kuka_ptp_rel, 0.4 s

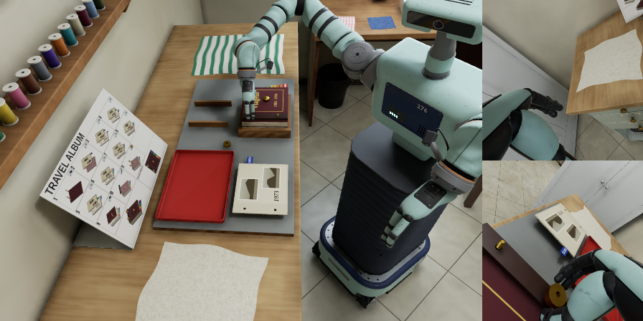R joints 64 114 -62 115 -63 56 122, 414 -379 1015, -2 -1 -100, 65 76 -2, 35, tips 13 15 104, 20 63 105, 6 63 105. L joints 104 83 -57 107 123 -108 85, 497 259 1205, 0 0 -100, -100 0 0, 81, tips 13 10 103, 18 -89 104, 3 -90 105. Torso joints 224. Base. Camera 903 391 1798, -32 -58 -75, -82 56 -8

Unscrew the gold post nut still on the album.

R: PTP_REL {A1 -0.94, A2 1.86, A3 0.54, A4 3.08, A5 -3.55, A6 -5.33, A7 12.09}
